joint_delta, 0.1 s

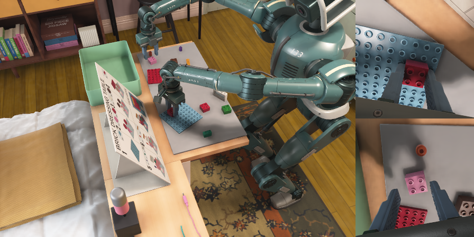R joints 109 45 -121 63 -70 82 -92, 565 -392 56, 0 0 -100, -97 -25 0, 46. L joints 101 -8 -116 44 118 -80 71, 566 -35 33, 0 0 -100, 41 -91 0, 30. Torso joints 257. Base. Camera 789 861 1028, -17 -64 -75, -96 29 -3

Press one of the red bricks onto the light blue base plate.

R491504499505497489501500 L498497499498497498501470 B500500500
